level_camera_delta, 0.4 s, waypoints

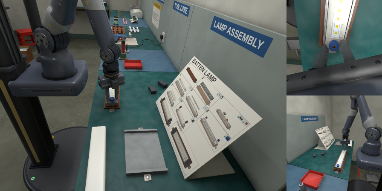R -111 475 651, 1 100 0, 84 0 54, 32. Base. Camera 527, 5 57 82, 100 -9 0

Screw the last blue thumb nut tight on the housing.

R499500500500481500468 B500500500
